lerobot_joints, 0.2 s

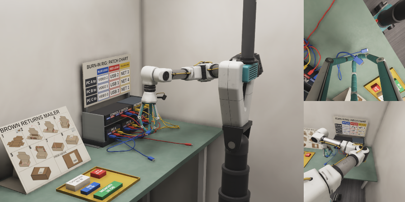R joints 74 38 -80 121 79 -92 -29, 488 -59 135, 0 7 -100, -34 94 7, 13, tips 0 -9 200, 17 9 202, -9 4 202. Torso joints 418. Base. Camera -510 1583 781, 50 -83 -25, -86 -51 0
{"j1.pos": 73.6, "j2.pos": 37.7, "j3.pos": -80.3, "j4.pos": 120.5, "j5.pos": 78.7, "j6.pos": -92.0, "j7.pos": -29.0, "grip.pos": 7, "thumb_x.pos": 0.0, "thumb_y.pos": -8.7, "thumb_z.pos": 200.3, "index_x.pos": 17.1, "index_y.pos": 9.4, "index_z.pos": 201.9, "middle_x.pos": -9.3, "middle_y.pos": 4.0, "middle_z.pos": 201.6, "t1.pos": 418.0, "forward.pos": 0.0, "left.pos": 0.0, "turn_left.pos": 0.0}

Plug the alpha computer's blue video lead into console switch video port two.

{"j1.pos": 74.9, "j2.pos": 39.3, "j3.pos": -78.2, "j4.pos": 117.1, "j5.pos": 79.4, "j6.pos": -92.8, "j7.pos": -11.3, "grip.pos": 0, "thumb_x.pos": 0.0, "thumb_y.pos": -0.1, "thumb_z.pos": 197.4, "index_x.pos": -8.8, "index_y.pos": -0.4, "index_z.pos": 192.8, "middle_x.pos": 16.3, "middle_y.pos": -0.9, "middle_z.pos": 191.6, "t1.pos": 418.5, "forward.pos": 0.0, "left.pos": -0.1, "turn_left.pos": 0.0}
